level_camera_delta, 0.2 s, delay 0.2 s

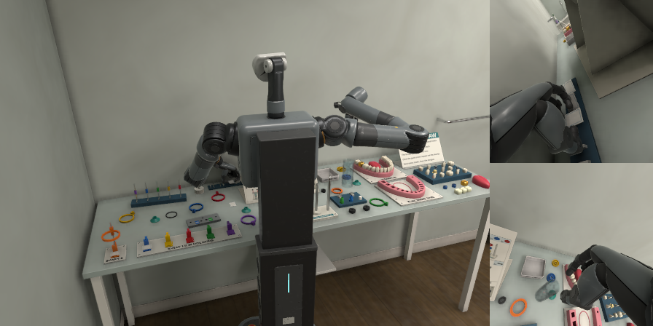R 484 573 1672, -1 100 0, 22 0 98, 17, tips 17 23 124, 26 69 125, 6 44 75, -13 40 67. L -116 890 1796, 4 100 0, -90 3 -43, 20, tips 18 -21 108, 26 -72 109, 6 -44 75, -13 -40 66. Base. Camera 1754, -2 40 92, 100 4 0

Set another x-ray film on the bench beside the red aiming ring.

R500500500500500500499t500499500i500499500m500500500r500500500 L500500500500500500493t500496500i500507500m500500500r500500500 B500500500
